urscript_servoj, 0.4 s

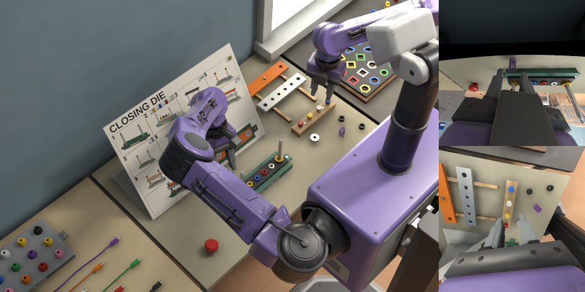R joints 121 65 45 120 -63 -82 -37, 429 -278 129, 0 0 -100, -94 -34 0, 33. L joints 102 9 49 77 -27 -86 60, 468 64 63, -33 9 -94, -26 -97 0, 37. Torso joints 700. Base. Camera -234 704 1496, 43 -39 -81, -69 -72 -2
servoj([2.1156, 1.1279, 0.7860, 2.0935, -1.0932, -1.4383, -0.6415]) # right
rq_move(165) # right
servoj([1.7744, 0.1512, 0.8574, 1.3389, -0.4769, -1.4964, 1.0472]) # left
rq_move(154) # left
set_torso([0.700])
set_base([0.000, 0.000, 0.0000])

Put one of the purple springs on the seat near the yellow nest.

servoj([2.1159, 1.1283, 0.7858, 2.0945, -1.0938, -1.4384, -0.6406]) # right
servoj([1.7070, 0.1244, 0.8285, 1.2944, -0.5179, -1.4361, 1.0120]) # left
